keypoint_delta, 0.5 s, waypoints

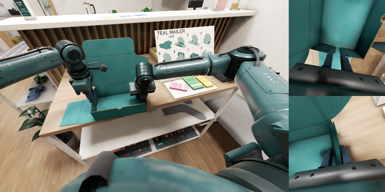R -20 388 406, -10 90 42, 97 1 22, 27. L -237 342 346, 0 100 3, 21 3 -98, 23. Base. Head -18 44. Camera 1238, 0 69 72, 100 0 0

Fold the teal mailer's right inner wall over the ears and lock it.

R501501504530500506477500493 L498516500501499491499500500 B500500500 E503498
